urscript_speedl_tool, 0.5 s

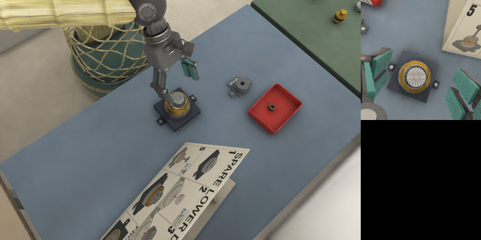R 19 617 359, 33 89 -31, -70 0 -72, 87. Camera 776, 3 92 39, 100 -4 0

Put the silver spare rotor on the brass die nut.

speedl(in_tool([0.021, 0.000, -0.106, 0.00, 0.00, 0.00]), a=5)
rq_move(27)
